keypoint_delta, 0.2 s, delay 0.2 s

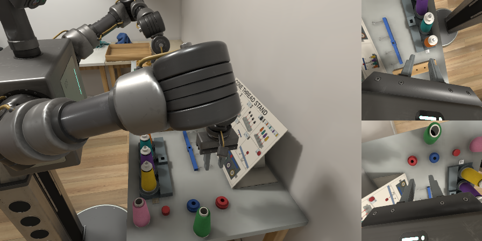R 106 493 467, 0 100 0, -98 0 -21, 36. L -96 434 794, -9 96 -26, -95 0 30, 36. Base. Camera 675, 0 57 82, 100 -1 0

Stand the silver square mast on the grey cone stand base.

R500500500 L557467544515506516520507543
